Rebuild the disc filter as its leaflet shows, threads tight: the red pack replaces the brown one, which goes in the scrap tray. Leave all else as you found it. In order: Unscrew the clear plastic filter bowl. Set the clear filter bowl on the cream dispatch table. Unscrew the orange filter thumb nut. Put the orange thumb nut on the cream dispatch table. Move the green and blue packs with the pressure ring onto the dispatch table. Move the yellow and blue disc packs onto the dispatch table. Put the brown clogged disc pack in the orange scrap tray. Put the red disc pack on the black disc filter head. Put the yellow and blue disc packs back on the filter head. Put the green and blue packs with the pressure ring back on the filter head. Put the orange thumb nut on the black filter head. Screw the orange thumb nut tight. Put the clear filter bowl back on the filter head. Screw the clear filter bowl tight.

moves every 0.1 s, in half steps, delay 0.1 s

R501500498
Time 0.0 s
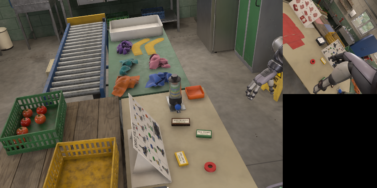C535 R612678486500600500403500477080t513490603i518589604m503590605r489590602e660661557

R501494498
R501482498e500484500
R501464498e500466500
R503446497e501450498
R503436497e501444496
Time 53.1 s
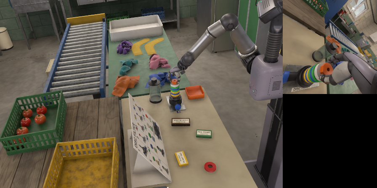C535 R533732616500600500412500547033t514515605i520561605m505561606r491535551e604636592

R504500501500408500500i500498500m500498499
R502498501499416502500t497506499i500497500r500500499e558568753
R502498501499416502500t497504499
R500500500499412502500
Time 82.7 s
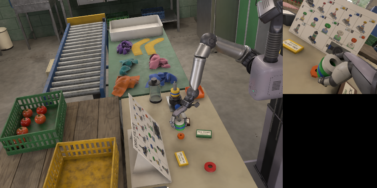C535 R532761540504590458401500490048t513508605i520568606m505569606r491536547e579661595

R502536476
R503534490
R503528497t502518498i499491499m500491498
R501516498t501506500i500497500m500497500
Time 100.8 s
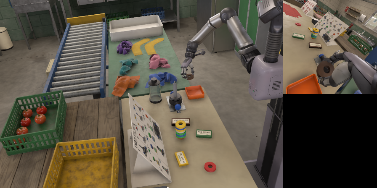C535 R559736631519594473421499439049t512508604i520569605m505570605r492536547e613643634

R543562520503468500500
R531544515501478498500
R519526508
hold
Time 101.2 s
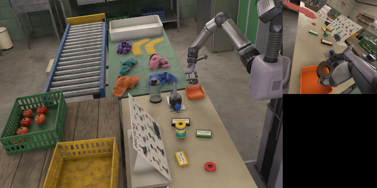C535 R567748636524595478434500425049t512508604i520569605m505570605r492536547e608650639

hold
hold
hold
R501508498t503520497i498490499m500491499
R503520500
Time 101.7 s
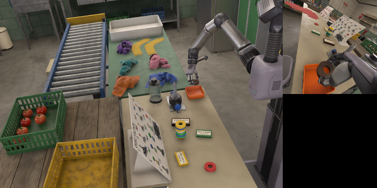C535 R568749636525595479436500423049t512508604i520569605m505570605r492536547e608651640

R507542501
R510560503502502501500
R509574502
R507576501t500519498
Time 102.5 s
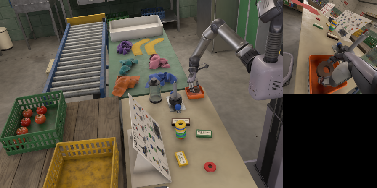C535 R569767637525595479435500424049t513508605i520569605m505570605r492536547e604663647

R501518498t500505500i500497500m500498500
R501508498t500499500i500501500m500501500
Rt500498500i500502500m500502500
Rt501497500i500503500m500503500
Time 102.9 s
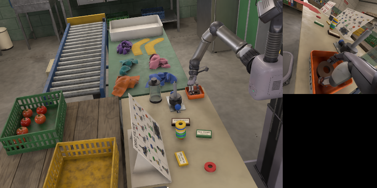C535 R570771637524595479435500424051t513507605i520570605m505570606r492536547e603666649

Rt500496500i500504500m500504500
Rt500494500i500507500m500508500r500499504
Rt500496500i500505500m500508500
Rt500498500r500499504
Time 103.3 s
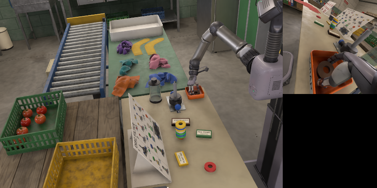C535 R570771637524595479435500424060t513502605i520575606m505575606r492536548e603666649

Rr500499504
Rm500499500r500499504
Rm500498500
Rr500500502
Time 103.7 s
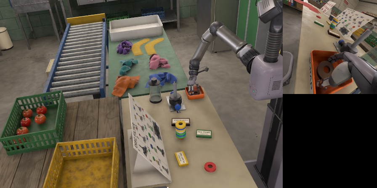C535 R570771637524595479435500424066t513500605i520578606m505580605r492534553e603666649

Rr500500501
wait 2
R501488498
R501474498
R500452497
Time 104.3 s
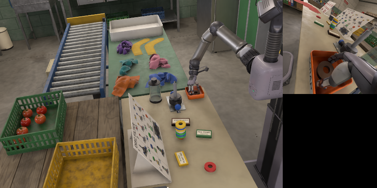C535 R570771637524595479435500424065t513500605i520578606m505579605r492534555e603666649

R501434493t500497500i500504500m500503500
R499428479
R498436458
R496456425502498501500e506452464
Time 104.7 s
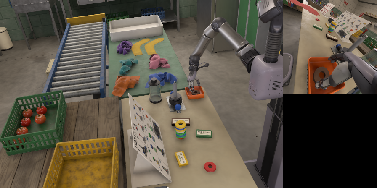C535 R569761635524595479435500424071t513497605i520581606m505581606r492534555e606659646

R494476395503498503500e500460464
R493488366503496505500e496468466
R492492347505496507500
R493494337505496507500
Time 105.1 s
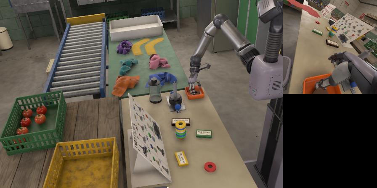C535 R568757619523596481436500423072t513497605i520582606m505582605r492534555e606652640

R493496333505496507500
R493496333503496505500
R493496333503496505500
R492496332503496505500
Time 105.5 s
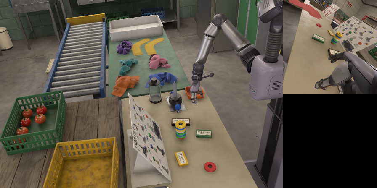C535 R567757592520597485438500421072t513497605i520582606m505582605r492534555e604651637

R493496330503496505500
R492496329503496505500
R492494329502496507500e425564468
R490494330502498507500e421566449
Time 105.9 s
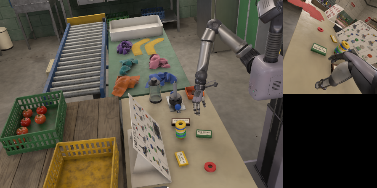C535 R566757569518598487440501420072t513497605i520582606m505582605r492534555e595656633

R490494330502498507500e421560426
R489494329501498506500e427546400
R490496328501496506500e437534377
R491496326502496507500e451522357
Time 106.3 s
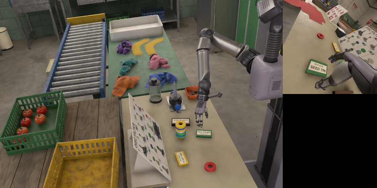C535 R565756539515598490442501419072t513497605i520582606m505582605r492534555e583664621

R491496326502496507500e469512344
R491496326502496507500e487508335
R491496326502496507500e503510333
R492496329502496507500e516516340
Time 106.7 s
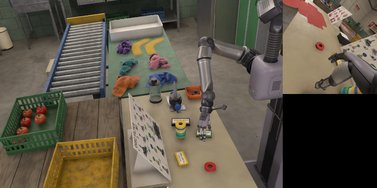C535 R563756512512599493444501417072t513497605i520582606m505582605r492534555e577666597

R492494334e519534359
R491496352502498504500e519548381
R494496374e514556409
R494496405e511550439
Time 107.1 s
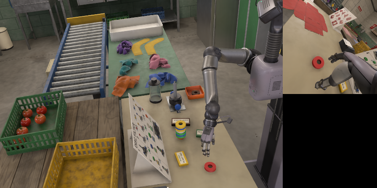C535 R562755487510599495445501417072t513497605i520582606m505582605r492534555e580670573

R496496438e506540461
R498498465e503526477
R498498483499500502500e500514490
hold
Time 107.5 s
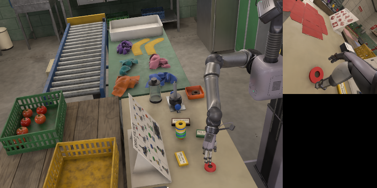C535 R562755476510599495445501416072t513497605i520582606m505582605r492534555e581678565

hold
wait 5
R499500502
hold
hold
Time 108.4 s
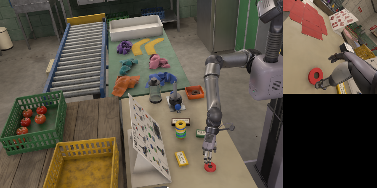C535 R562755476509599495445500416072t513497605i520582606m505582605r492534555e581678565

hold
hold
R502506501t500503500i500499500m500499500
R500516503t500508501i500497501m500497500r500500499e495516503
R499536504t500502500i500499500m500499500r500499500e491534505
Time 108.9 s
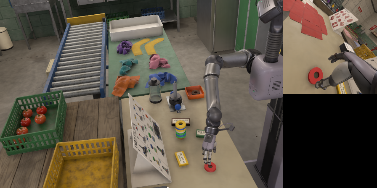C535 R561756476509599495445500416070t513499605i520581606m505581605r492534555e581679565

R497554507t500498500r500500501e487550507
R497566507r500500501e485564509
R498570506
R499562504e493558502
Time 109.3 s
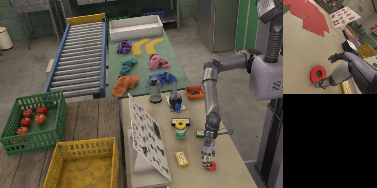C535 R561764477509599495445500416069t513498605i520580606m505580605r492534556e579685566

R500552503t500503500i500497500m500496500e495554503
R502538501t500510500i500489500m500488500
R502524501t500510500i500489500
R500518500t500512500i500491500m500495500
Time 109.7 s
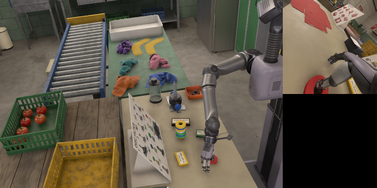C535 R561772478509599495445501416060t512500605i520573606m505573606r492534556e578694566

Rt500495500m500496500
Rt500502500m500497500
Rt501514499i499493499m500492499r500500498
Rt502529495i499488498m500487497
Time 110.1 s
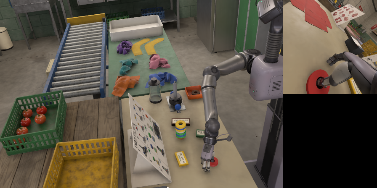C535 R560773477509599494445500416048t512506605i520567606m505567605r492534556e578695566

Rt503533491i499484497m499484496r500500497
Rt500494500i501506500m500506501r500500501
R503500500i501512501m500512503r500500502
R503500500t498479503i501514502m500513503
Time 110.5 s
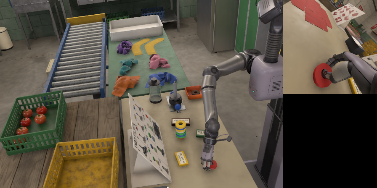C535 R560774477509599494445500416022t514524603i520559604m505559603r492534554e578696566

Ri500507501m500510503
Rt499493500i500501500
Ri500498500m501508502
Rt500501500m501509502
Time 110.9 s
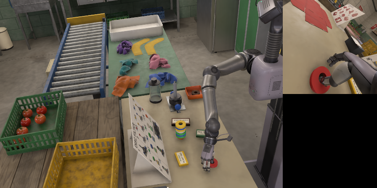C535 R561773478509599494445500417045t512509604i520569605m505564604r492534555e578695566

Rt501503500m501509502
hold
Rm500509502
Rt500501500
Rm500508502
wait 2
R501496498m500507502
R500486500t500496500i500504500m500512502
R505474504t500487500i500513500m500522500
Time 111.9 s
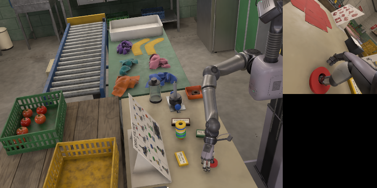C535 R561773477508599494445500417044t513511604i520567606m505568605r492534555e578695566

R507464511t500486500i500514500m500519498
R514464521m500505498
R520470529t500496500m500495499
R520478529m500493500
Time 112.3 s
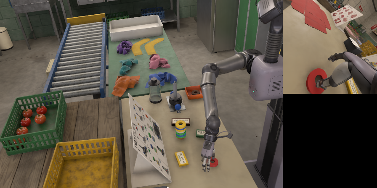C535 R561769479509599495445500416074t513498604i520581606m505589605r492534555e577691568

R518484525
R512490517
hold
hold
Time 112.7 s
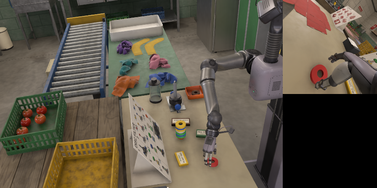C535 R564766483509599494445500416072t512497605i520582606m505582605r492534555e576687572

R503498503
R502498501
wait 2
R505508504t500502500m500498500
R508518506t500507501i500498500m500496500r500500499
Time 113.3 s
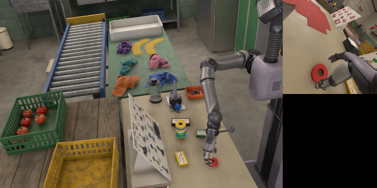C535 R564765484509599495445500416072t513497605i520582606m505582605r492534555e576687572

R508532506t500502500i499500500m500499500r500499500
R505542504t500507500i500496500m500496500r500500499
R503538503t500504499i500494499m500493500r500500501
R503530500t500510499i500490499m500488500
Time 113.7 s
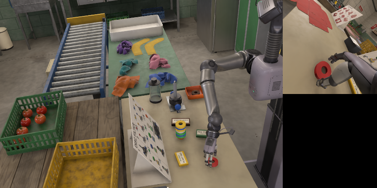C535 R565771485509599495445501416062t513503605i520579606m505578605r492534555e576689572

Rt500503500i500490500m500495500
Rt500505500i500494500m500495500
R502504501t500508500r500500499
Rt501522497i499492499m500490498r500500498
Rt503534493i499485499m500485497r500500497
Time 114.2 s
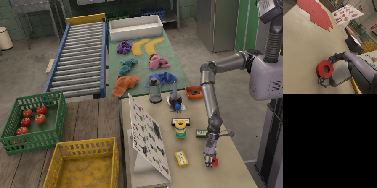C535 R565773484509599494445500416050t512508604i520571605m505571605r492534555e576691572

R502504501t503534491i499483498m499483496
Rt503532492i498482498r500500498
Rt502529493i498484498m500484497r500500498
Rt502525495i498486499m500486498r500500498
Rt501521496i499488499m500489498r500500498
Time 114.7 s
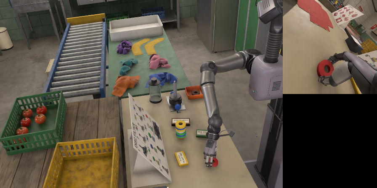C535 R565773485509599494445500416048t513510605i520571605m505570605r492534552e576691572

Rt501516498i499490500m500491499r500500498
R502496501t500514498i499491499m500492499r500500498
R502486501t500513499i499492500r500501498
R501466506t500514498
R498444512500502500500t501519498i499491500m500491499r500501499
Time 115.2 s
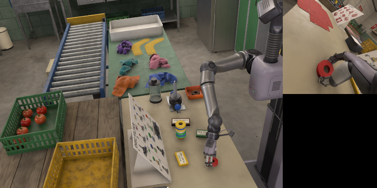C535 R565772485509599495445500416049t513508605i520570605m505570605r492534549e576691572

R494434533500508500500t501523496i499489499m500489498r500501499e492454542
R489430558500516500500t502525496i499488499m500488498
R483432584500522500500r500501499
R478432603500524500500
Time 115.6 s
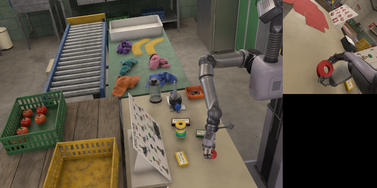C535 R564762491508599494441500419048t513509605i520570606m505570605r492535547e574684577

R475436616500524500500t501523496
R475440624500526500500e508448617
R474446628500528500500e514460619
R473450630500530500500t501522497i499489499m500489498
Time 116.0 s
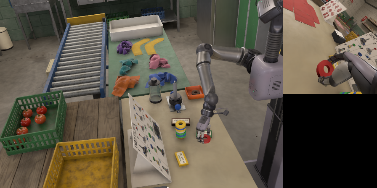C535 R559752509507599493430500429048t513509605i520570606m505570605r492536547e574674594

R471452631500530500500t501521497
R473454630500528500500m500490498
R474454631501526498500
R474454631503526500500e556478612
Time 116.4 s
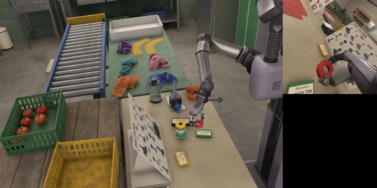C535 R554745530506599491419499441048t513509605i520570606m505570605r492536547e578669613

R473454630503524500500
R473454630500524500500
R473454630500524500500
R473454630500524500500
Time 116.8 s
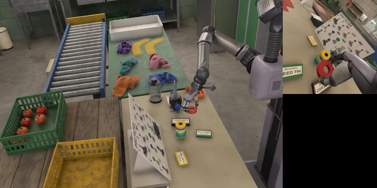C535 R549737552505599491412500453048t513509605i520570606m505570605r492536547e588666631

R473454630501524498500e579518590
R473454630501526498500
R473456630500532500500
R473458630500536500500
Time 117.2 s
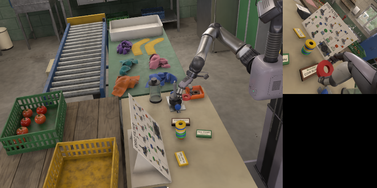C535 R543730573503599490406500466048t513509605i520570606m505570605r492536547e600668647

R471466631500532500500
R471472631501524498500
R471480628503518500500
R472486624503514500500
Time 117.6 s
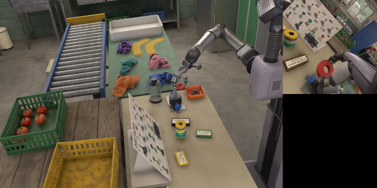C535 R538724594502599489402500482048t513509605i520570606m505570605r492536547e612674657

R476494609502512501500
R480498589500510500500
R487500564500508500500
R490498541500506500500
